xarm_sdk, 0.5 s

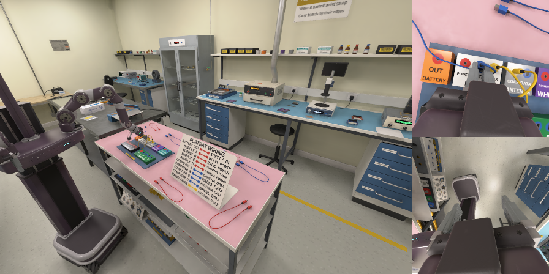R 309 -273 297, 0 0 -100, 0 -100 0, 94. L 332 571 56, 21 54 -82, 93 -36 0, 14. Base. Camera 1346 -494 773, -33 82 -47, 93 36 -3
right.set_servo_cartesian([309.4, -273.1, 297.5, 180.0, 0.1, 0.0])
right.set_gripper_position(850)
left.set_servo_cartesian([332.5, 571.2, 56.0, 180.0, -35.1, 68.6])
left.set_gripper_position(125)
base.move(0.0, 0.0, 0.0)

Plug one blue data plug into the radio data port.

right.set_servo_cartesian([309.5, -273.1, 297.8, 180.0, 0.1, 0.0])
left.set_servo_cartesian([331.6, 569.3, 57.0, 180.1, -34.7, 68.6])
left.set_gripper_position(234)
base.move(-0.1, 0.0, 0.0)
